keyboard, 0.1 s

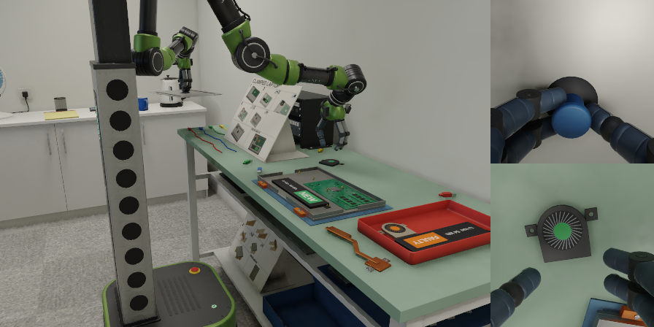R 294 347 1342, 0 100 0, 64 0 -77, 50, tips 0 -34 146, 12 33 147, -12 33 147. L -283 210 1873, 0 100 0, -46 0 89, 11, tips 0 16 144, 12 -13 145, -12 -12 145. Base. Camera 423, 0 30 96, 100 1 0

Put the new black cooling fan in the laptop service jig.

R> f1 w1 L> x11
